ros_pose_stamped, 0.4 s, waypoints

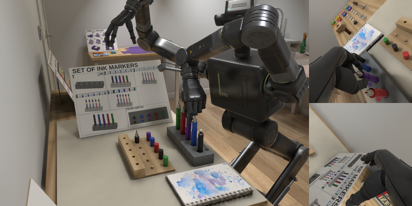R 450 -339 372, 0 0 -100, 100 0 0, 96, tips 15 -12 123, 21 106 124, 4 106 125, -13 107 122, -28 104 102. L 402 38 139, 1 0 -100, -46 -89 0, 12, tips 15 -28 124, 15 -66 126, 6 -44 74, -10 -40 66, -21 -39 59. Base. Camera 1026 709 536, -54 -77 -35, -81 58 -2
right_pose: {position: {x: 0.4502, y: -0.3389, z: 0.3719}, orientation: {x: 0.707, y: 0.707, z: 0.000, w: 0.000}}
right_gripper: {position: 0.0960}
right_thumb: {thumb_x: 0.0150, thumb_y: -0.0120, thumb_z: 0.1231}
right_index: {index_x: 0.0211, index_y: 0.1056, index_z: 0.1242}
right_middle: {middle_x: 0.0040, middle_y: 0.1063, middle_z: 0.1253}
right_ring: {ring_x: -0.0125, ring_y: 0.1067, ring_z: 0.1216}
right_little: {little_x: -0.0281, little_y: 0.1044, little_z: 0.1022}
left_pose: {position: {x: 0.4018, y: 0.0380, z: 0.1393}, orientation: {x: -0.971, y: 0.238, z: -0.004, w: 0.000}}
left_gripper: {position: 0.0117}
left_thumb: {thumb_x: 0.0147, thumb_y: -0.0282, thumb_z: 0.1242}
left_index: {index_x: 0.0153, index_y: -0.0661, index_z: 0.1257}
left_middle: {middle_x: 0.0063, middle_y: -0.0436, middle_z: 0.0739}
left_ring: {ring_x: -0.0097, ring_y: -0.0401, ring_z: 0.0661}
left_little: {little_x: -0.0209, little_y: -0.0395, little_z: 0.0592}
base: {forward: 0.0000, left: 0.0000, turn_left: 0.000}

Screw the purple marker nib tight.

right_pose: {position: {x: 0.4494, y: -0.3392, z: 0.3723}, orientation: {x: 0.707, y: 0.707, z: 0.001, w: 0.000}}
left_pose: {position: {x: 0.4006, y: 0.0374, z: 0.1385}, orientation: {x: -0.999, y: -0.048, z: -0.002, w: -0.002}}
left_gripper: {position: 0.0054}
left_thumb: {thumb_x: 0.0147, thumb_y: -0.0322, thumb_z: 0.1242}
left_index: {index_x: 0.0153, index_y: -0.0601, index_z: 0.1257}
left_middle: {middle_x: 0.0064, middle_y: -0.0443, middle_z: 0.0740}
left_ring: {ring_x: -0.0097, ring_y: -0.0403, ring_z: 0.0658}
left_little: {little_x: -0.0215, little_y: -0.0394, little_z: 0.0585}
base: {forward: -0.0001, left: 0.0000, turn_left: 0.000}
